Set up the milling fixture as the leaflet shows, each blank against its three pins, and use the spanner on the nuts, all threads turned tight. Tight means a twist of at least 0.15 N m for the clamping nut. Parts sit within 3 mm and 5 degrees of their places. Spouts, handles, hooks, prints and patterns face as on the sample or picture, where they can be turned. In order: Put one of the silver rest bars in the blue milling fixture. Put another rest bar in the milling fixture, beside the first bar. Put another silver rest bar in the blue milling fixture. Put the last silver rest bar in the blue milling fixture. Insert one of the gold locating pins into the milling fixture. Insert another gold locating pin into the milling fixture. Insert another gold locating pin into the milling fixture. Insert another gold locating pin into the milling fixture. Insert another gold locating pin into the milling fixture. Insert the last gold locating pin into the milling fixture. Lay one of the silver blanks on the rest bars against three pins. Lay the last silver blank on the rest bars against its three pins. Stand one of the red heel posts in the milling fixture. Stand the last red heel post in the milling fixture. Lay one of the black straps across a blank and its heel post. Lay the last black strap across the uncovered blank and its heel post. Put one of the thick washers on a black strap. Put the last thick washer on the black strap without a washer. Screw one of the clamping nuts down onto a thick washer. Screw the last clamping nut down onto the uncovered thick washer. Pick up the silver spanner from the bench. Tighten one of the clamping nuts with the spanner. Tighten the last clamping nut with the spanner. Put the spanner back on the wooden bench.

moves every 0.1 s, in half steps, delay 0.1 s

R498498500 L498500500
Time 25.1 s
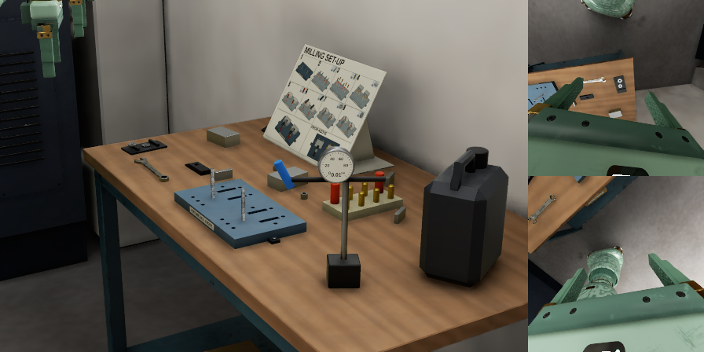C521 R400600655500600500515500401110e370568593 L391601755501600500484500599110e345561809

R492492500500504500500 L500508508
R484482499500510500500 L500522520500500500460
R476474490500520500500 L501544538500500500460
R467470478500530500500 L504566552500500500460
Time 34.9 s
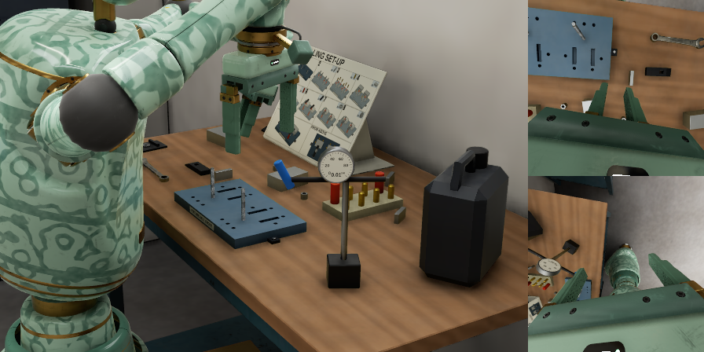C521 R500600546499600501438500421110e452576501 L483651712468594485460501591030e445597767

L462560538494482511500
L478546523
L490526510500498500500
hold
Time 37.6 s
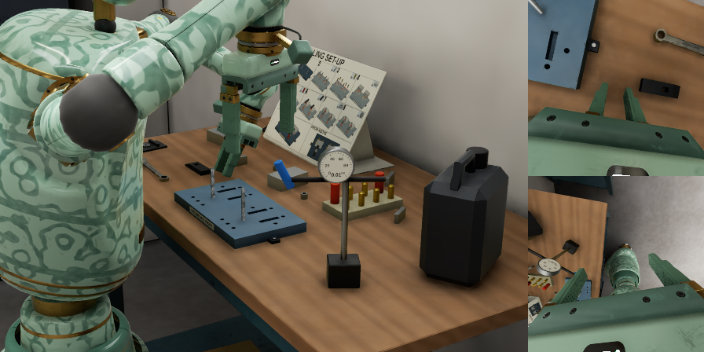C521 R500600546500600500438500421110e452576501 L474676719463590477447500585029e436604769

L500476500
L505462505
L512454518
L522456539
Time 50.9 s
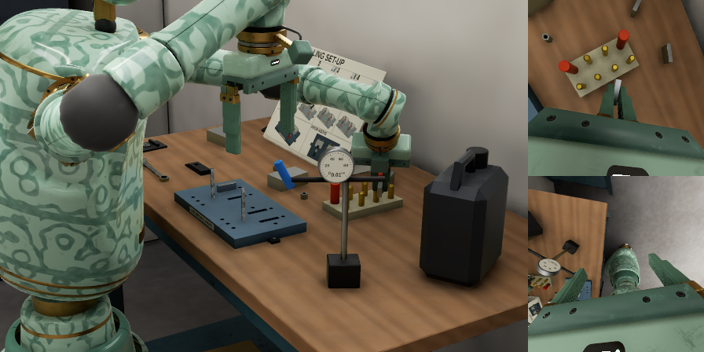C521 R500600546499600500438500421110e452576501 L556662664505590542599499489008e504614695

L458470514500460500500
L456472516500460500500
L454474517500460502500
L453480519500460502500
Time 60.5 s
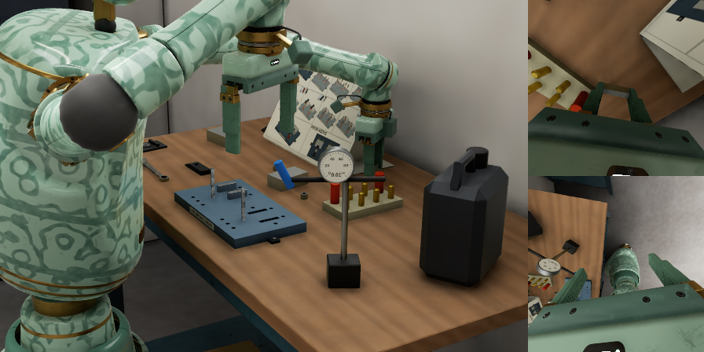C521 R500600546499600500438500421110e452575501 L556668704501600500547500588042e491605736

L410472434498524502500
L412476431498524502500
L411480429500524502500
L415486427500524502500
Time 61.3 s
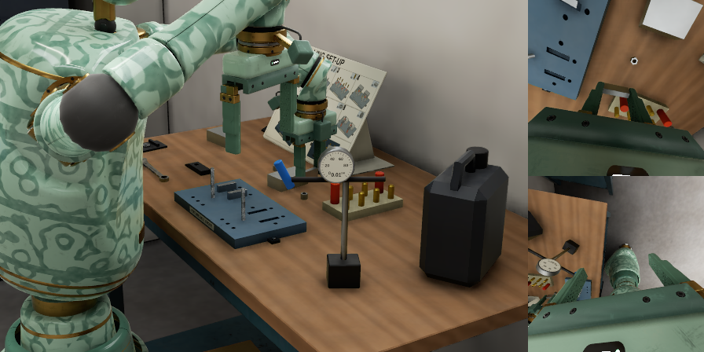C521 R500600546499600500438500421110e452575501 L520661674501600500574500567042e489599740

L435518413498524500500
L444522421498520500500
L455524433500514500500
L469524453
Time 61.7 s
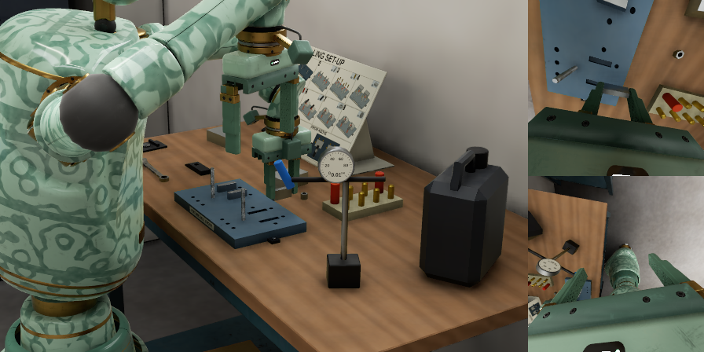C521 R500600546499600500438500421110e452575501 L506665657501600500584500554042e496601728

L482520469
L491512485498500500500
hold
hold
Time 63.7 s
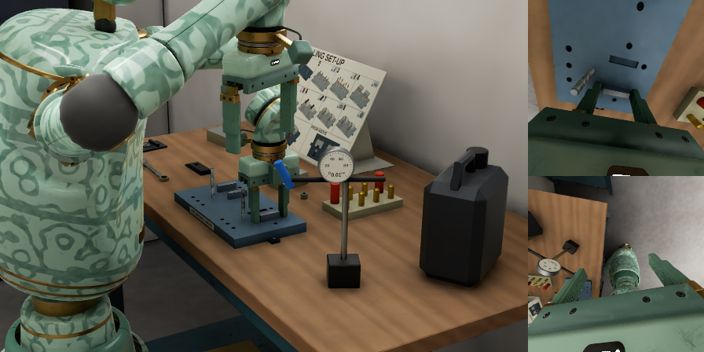C521 R500600546500600500438500421110e452575501 L501674649500600499586500552052e499606721

hold
L500486500
L500466500
L511456506502508500500
L532458516502520502500
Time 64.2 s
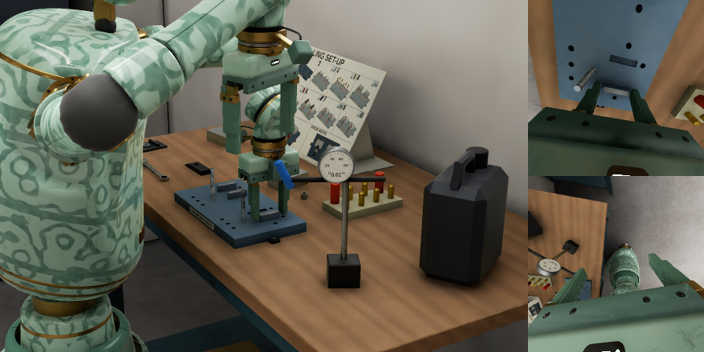C521 R500600546499600500438500421110e452575501 L501671649501600499586500552052e499604721

L549466523503530504500
L558472526505536503500
L560476527506540501500
L560478527506540499500
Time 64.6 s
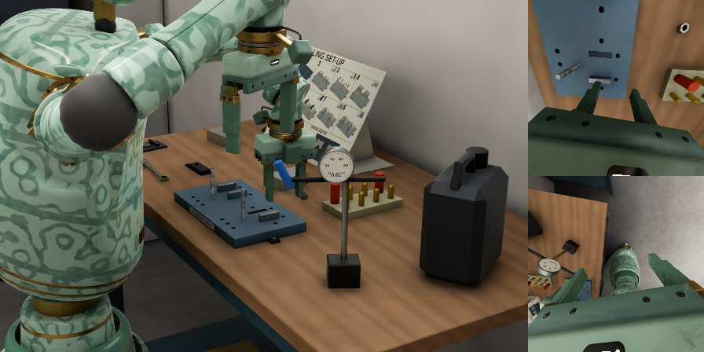C521 R500600547500600500438500421110e452576501 L510663654499600502594501534052e498600724

L560480529506538501500
L560480529506538501500
L562482527508540499500
L562482527508540499500
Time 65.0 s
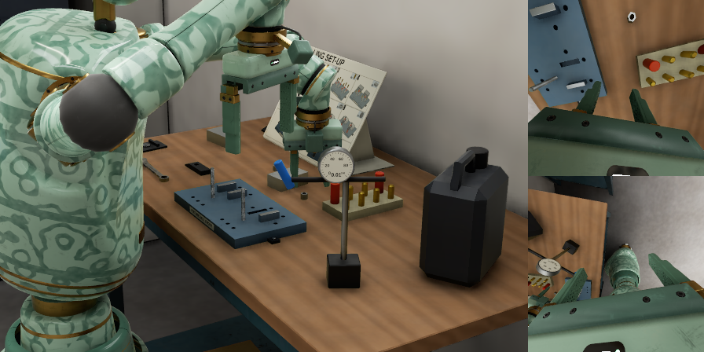C521 R500600546500600500438500421110e452575501 L523659660499600506600500506052e498600724

L562484527508538499511
L564486529507538497500
L564488529509538496500
L564488529509538496500
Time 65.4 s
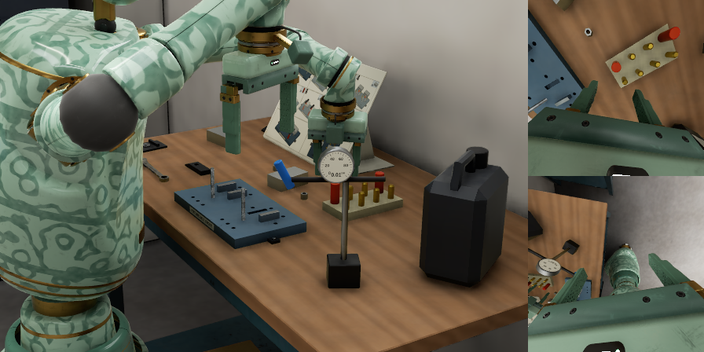C521 R500600546500600500438500421110e452575501 L537656665502599511597500478063e499600722

L564490527509538494500e506520487
L566494526509538494500
L566496526509538492500
L566496524509538492500
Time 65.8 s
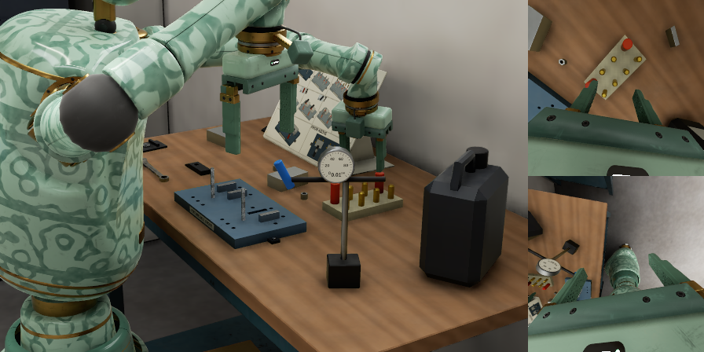C521 R500600546500600500438500421110e452576501 L551654671509598516588500452063e500604719

L566498524508538490500
L566502524508538490500
L568506526508538490500
L566510524508538488500
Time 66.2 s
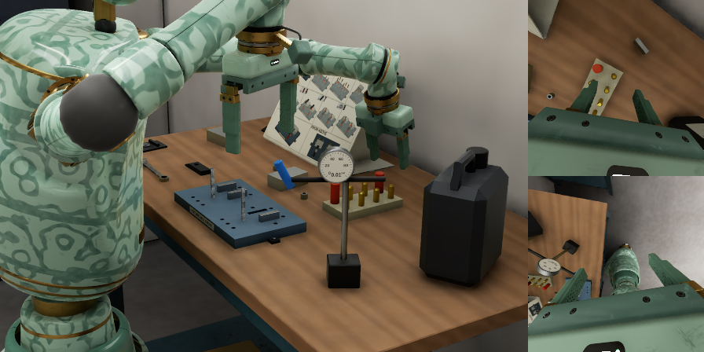C521 R500600546500600500438500421110e452576501 L564654676518597518571500430063e501608716

L564514525506538487500
L562518525506538487500
L558524526506538487500
L552532525506538487500
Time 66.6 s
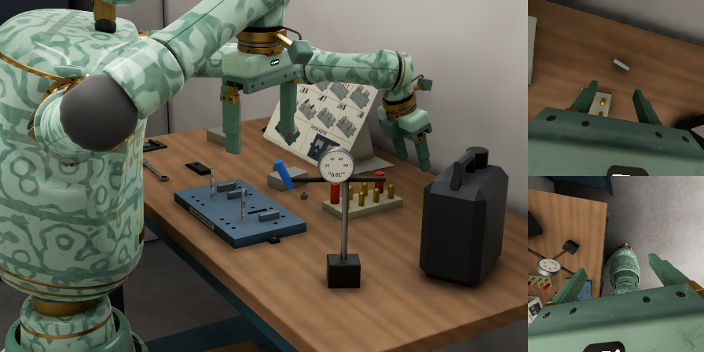C521 R500600546500600500438500421110e452576501 L578657682530594516549499413063e502612713

L541536521504534487500
L525536514502526487500
L513526506502518489500
L504512501
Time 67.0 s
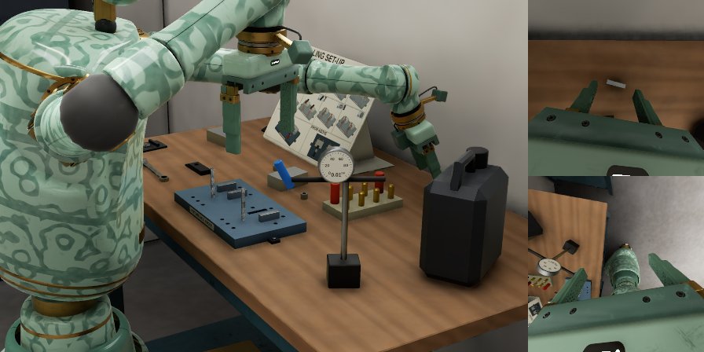C521 R500600546500600500438500421110e452576501 L587664686540591511527499404063e500617714

L500502500500502498500
hold
hold
L504510497
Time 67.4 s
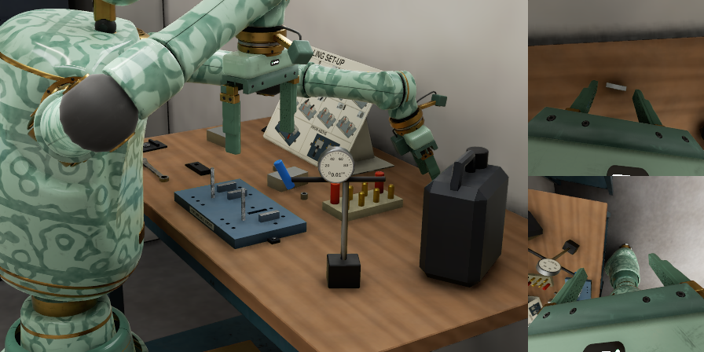C521 R500600546500600500438500421110e452576501 L587666687543590510524499403063e500618716

L506522497
L508532499
L508534500
L506532499
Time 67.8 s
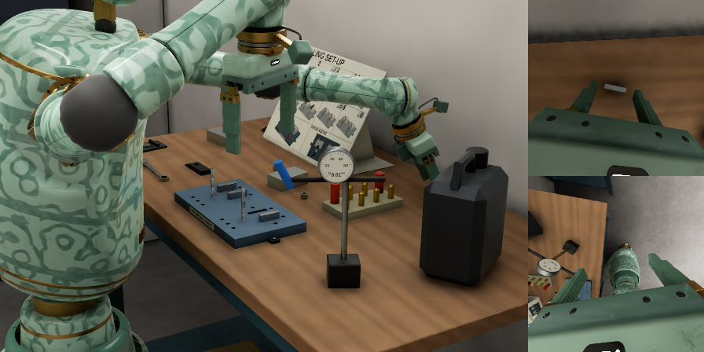C521 R500600546500600500438500421110e452576501 L588670687542590510524499403063e500620713

L504526499
L500514502
hold
hold
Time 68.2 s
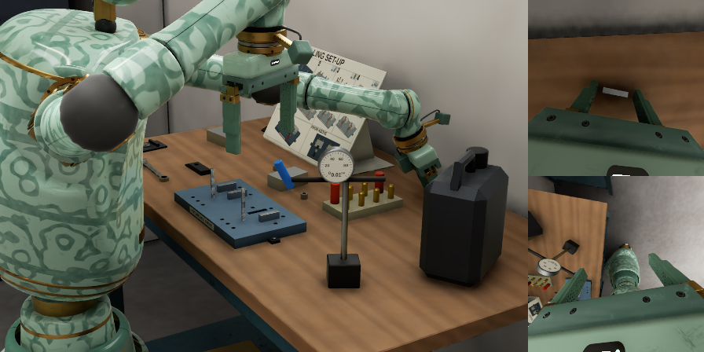C521 R500600546500600500438500421110e452576501 L590676686542590510524499403063e500622711

L500498500500500500460
L500500500500500500460
L500498500498500500460
L498498500498500500490
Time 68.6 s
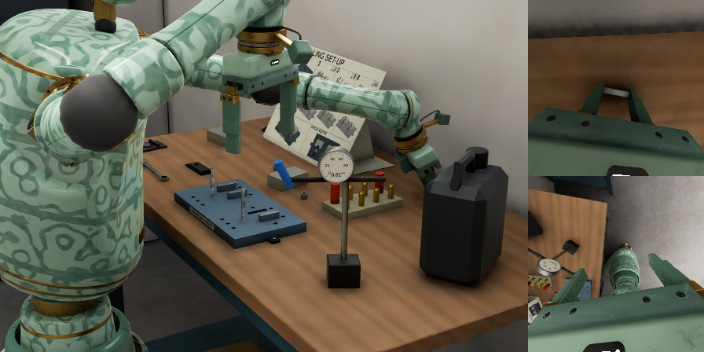C521 R500600546500600500438500421110e452576501 L590676686542590510524499403042e500622711

L498498500500500500490
L500498500500500500490
hold
hold
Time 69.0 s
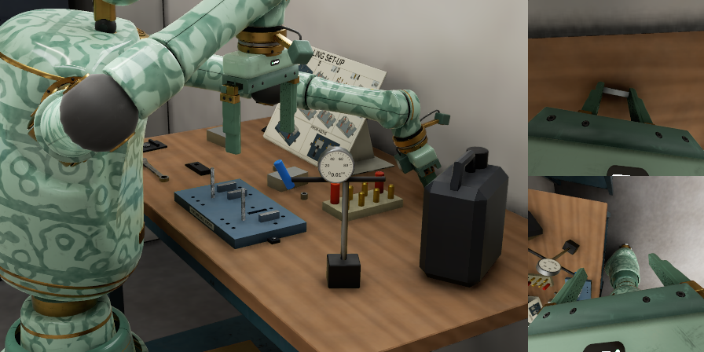C521 R500600546500600500438500421110e452576501 L590676687542590509524499403042e500622711

hold
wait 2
L493482495
L484462489500502500500
L463444474500510500500
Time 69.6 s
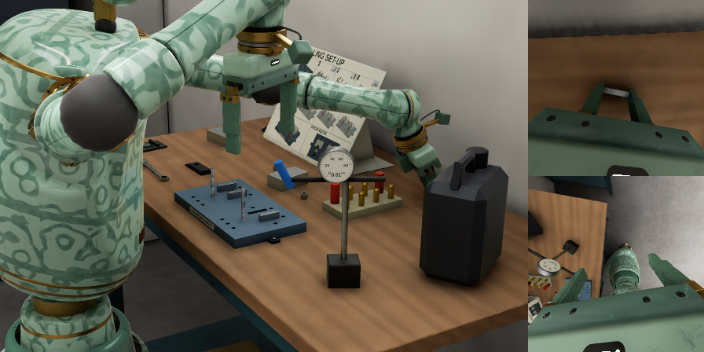C521 R500600546499600500438500421110e452576501 L589675686542590509524499403042e500622711

L441436458500520500500e487480551
L427436447500526500500e485478552
L421442440500530500500e487480541
L417448438500530502500
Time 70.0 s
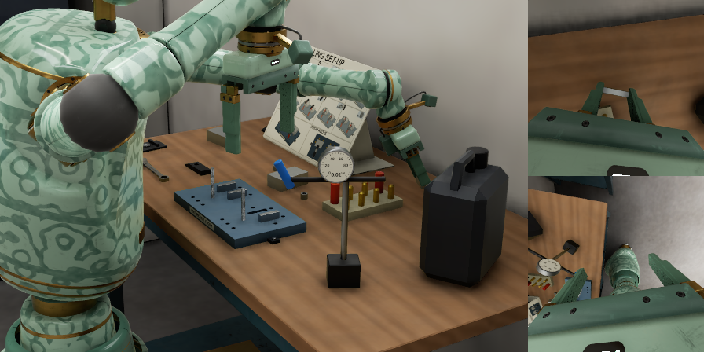C521 R500600546499600500438500421110e452575501 L579663678544590504512499401042e498618721

L415450439498530502500
L414452441498530502500
L412452443500530502500
L410450446500530502500
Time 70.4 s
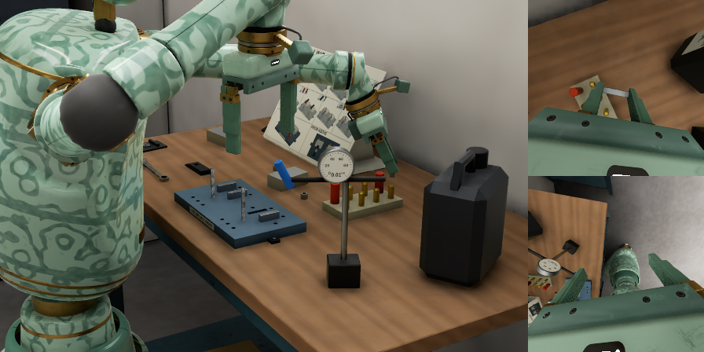C521 R500600546499600500438500421110e452576501 L561652666544590494490498400042e495614727

L413448451500528502500
L428456463500520502500
L448466473500510500500
L473480485
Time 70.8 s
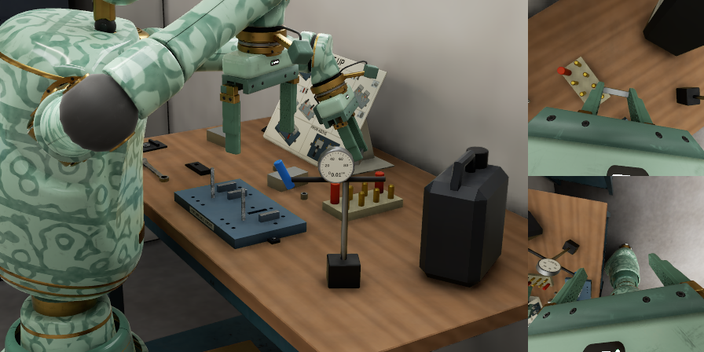C521 R500600546499600500438500421110e452575501 L544642656542590487472499404042e495609729

L489492496
hold
hold
B500501500
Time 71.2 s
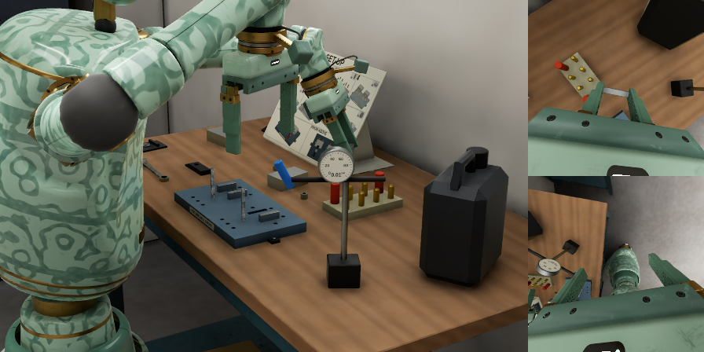C521 R500600546499600500438500421110e452576501 L541640654542590486471499404042e495607729

B496506500
B490515499
B482525499
B477534499
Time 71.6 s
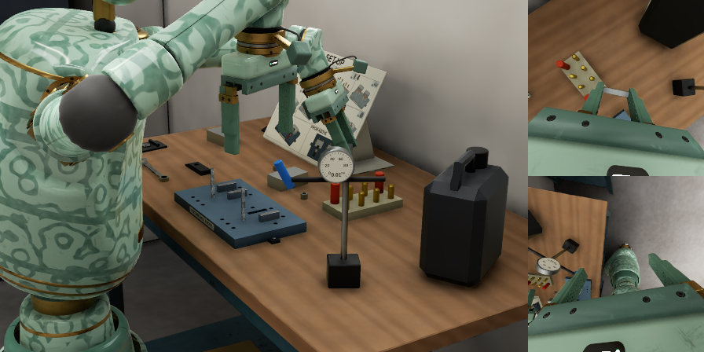C521 R499601548499600501438500421110e450576504 L540640656542590486471499404042e494607732

L496498503 B473539499
B473540498
B474538498
B477533498
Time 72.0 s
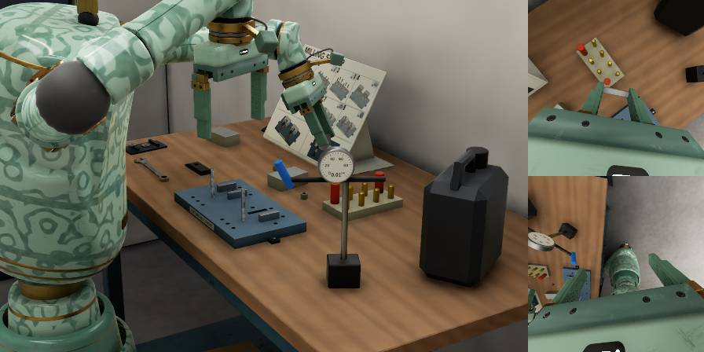C521 R487600564500600500438500422110e439576519 L529640672542590486470499405042e484607747

B483525499
B490515500
hold
hold
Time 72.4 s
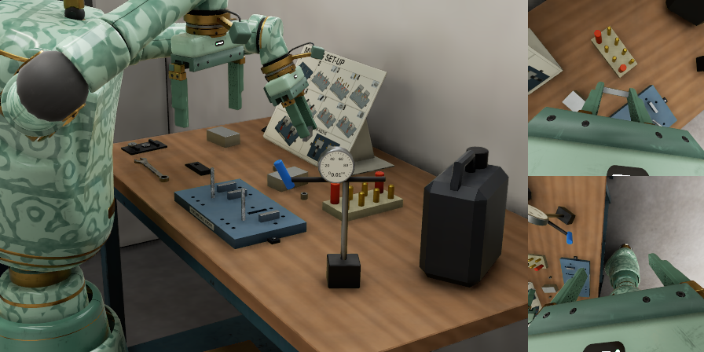C521 R479600576500600500438500422110e432575530 L521640683542589485470499405042e477607758

hold
hold
hold
L483496495500506500500
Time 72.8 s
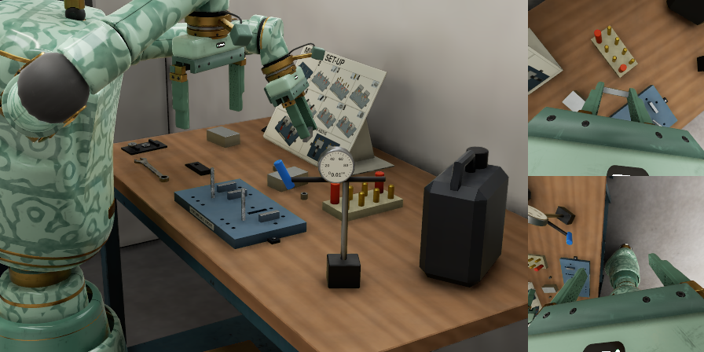C521 R480600575500600500438500422110e432576530 L522640683542590486470499405042e477607758

L465494486500514500500
L446498474500524500500
L434508462500532500500
L434524451500536500500
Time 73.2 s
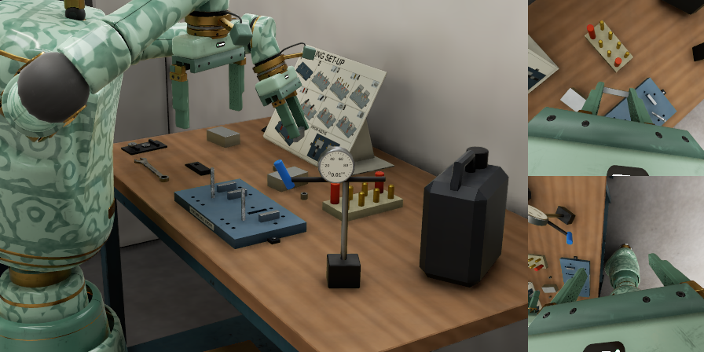C521 R480600575500600500438500422110e432575530 L515639680541590482461499408042e476607758

L441538448500536500500
L451550446498536502500
L458556449498536502500
L463564454500536500500
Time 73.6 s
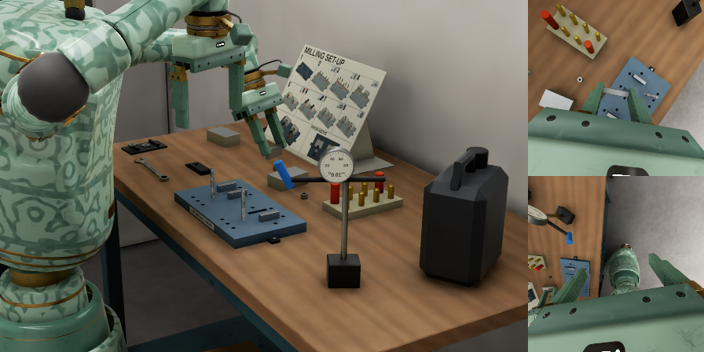C521 R480600575499600500438500422110e432575530 L503647669535590472438499421042e477614755

L468568461500536498500
L474566470500534500500
L482560481500528500500
L490546490500520500500
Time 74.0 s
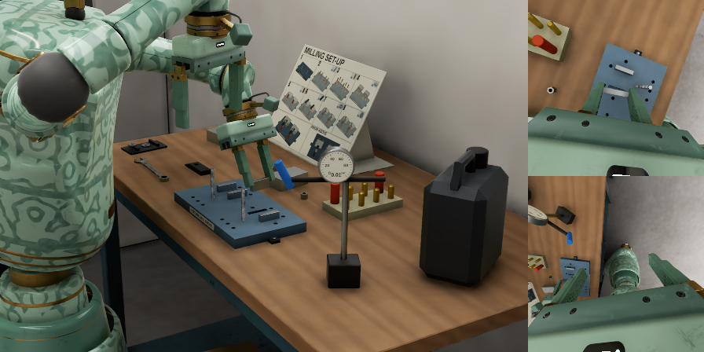C521 R480600575500600500438500422110e432575530 L497661661526590465420499440042e476626751

L495532495498512500500
L496516499498506500500
hold
hold
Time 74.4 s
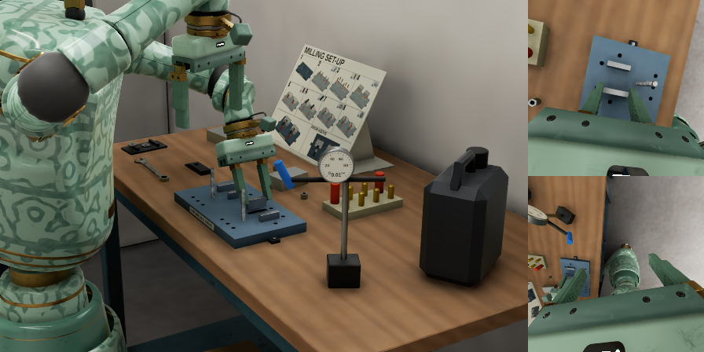C521 R480600575500600500438500422110e432575530 L495669659522590462414499448042e473632751

hold
L503502504
L505508505502500500500
L503510504
L500508500
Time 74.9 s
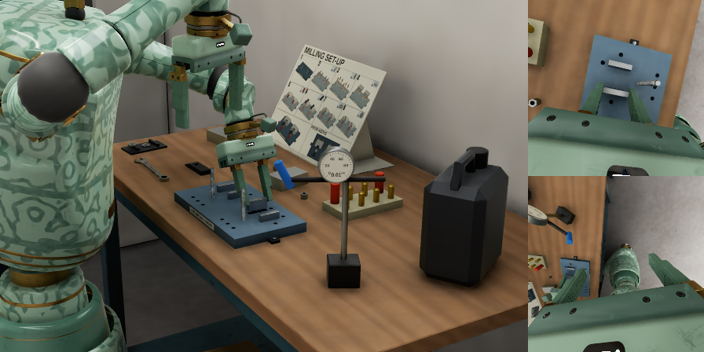C521 R480600575500600500438500422110e432576530 L496670660522590462414499448042e473632751

L498510500
L498510500
hold
L500502500
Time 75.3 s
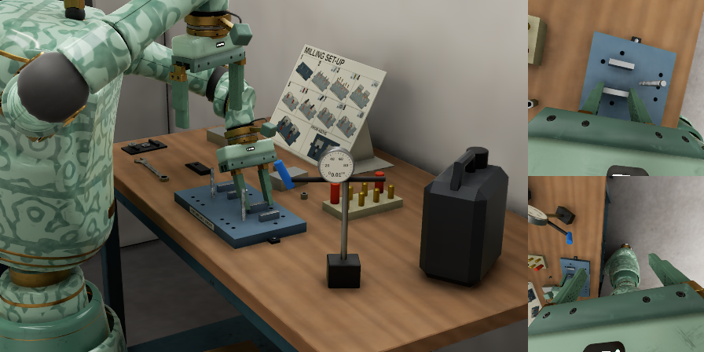C521 R480600575500600500438500422110e432576530 L496672660522590462414500448042e472633751

hold
hold
L498498500500500500510
hold
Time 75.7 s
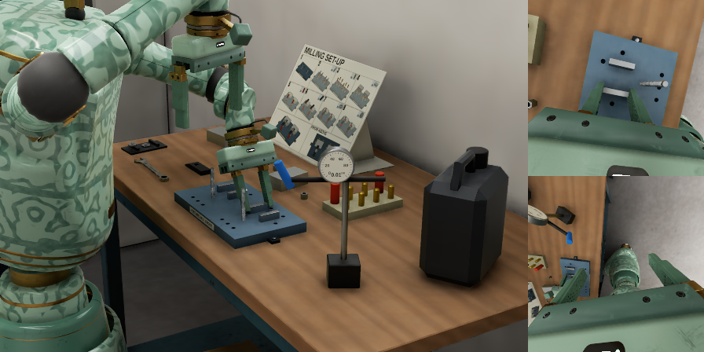C521 R480600575500600500438500422110e432575530 L496673660522590462414500448042e472634751

L498496500
L500478502e502494500
L507458503500498500500
L536450505507490503500
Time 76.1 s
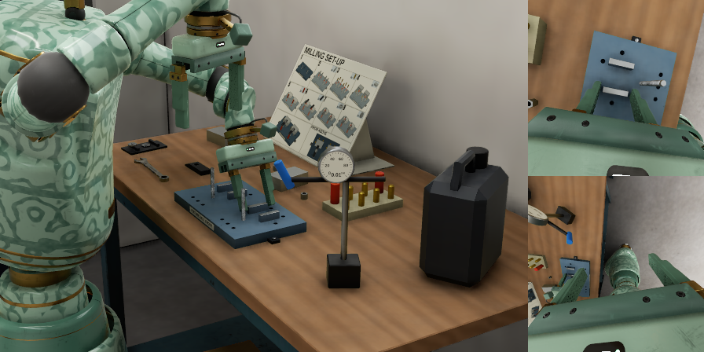C521 R480600575500600500438500422110e432575530 L496671660522590462414499448052e472633751

L569452509514484510475
L592454511519478515500
L598456514521474516500
L600462514521472516500
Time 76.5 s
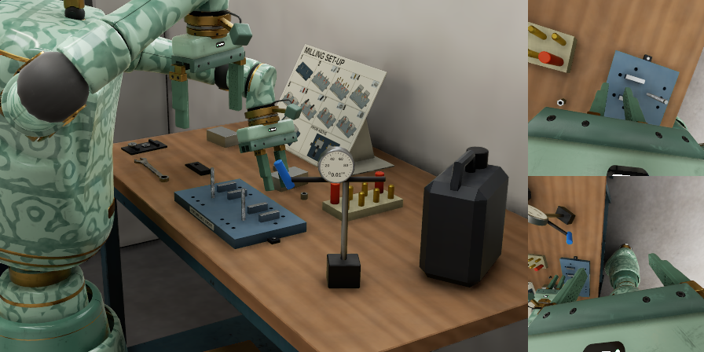C521 R480600575500600500438500422110e432575530 L508661661520594472420499440027e479622746

L600470512522474518500
L600486514520474519500
L596502514520476519500
L574516513515480515500
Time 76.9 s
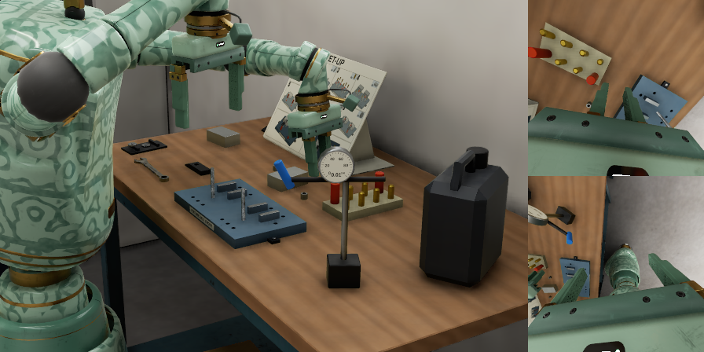C521 R480600575500600500438500422110e432575530 L529655664509599490433498425027e485610730

L546522508510486510500
L522516506507492505500
hold
hold
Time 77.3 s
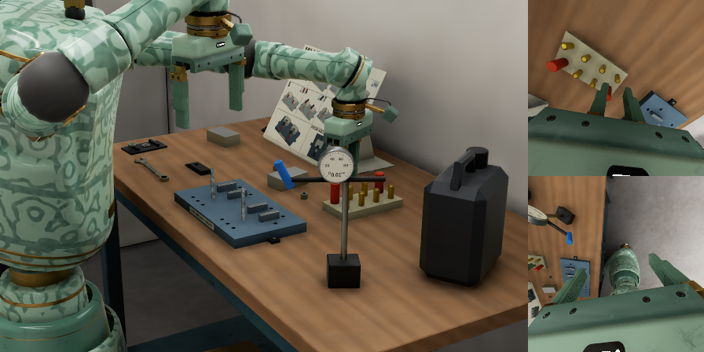C521 R480600575500600500438500422110e432575530 L540658666500600498442498419027e486608714

hold
hold
L497520496
L497538493
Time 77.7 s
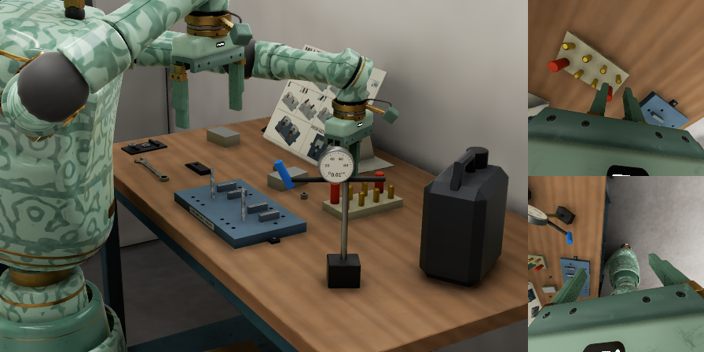C521 R480600575500600500438500422110e432575530 L540659666500600499442499419027e486608714

L497548493
L497548496
L498544500
L498538500
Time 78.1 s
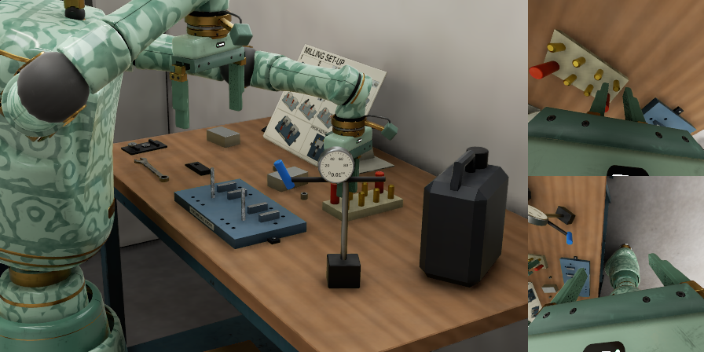C521 R480600575499600500438500422110e432575530 L540668664500600499442499418027e485613713

L498522498
L500508500500502500500
hold
L498498500500500500473
